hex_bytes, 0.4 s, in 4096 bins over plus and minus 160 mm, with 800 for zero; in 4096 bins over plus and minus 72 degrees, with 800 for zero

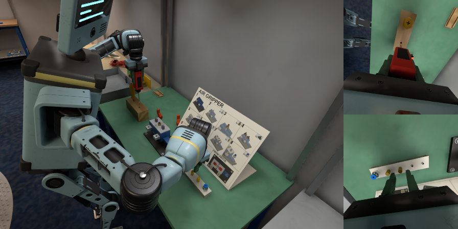R 114 650 527, -1 100 0, -55 -1 83, 28. L -175 470 975, 0 100 0, 82 0 58, 42. Base. Camera 1578, 2 58 81, 100 -3 0

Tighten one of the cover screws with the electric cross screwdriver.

800800800800800800BED4257725E97FD7FE4E3B5E800800800
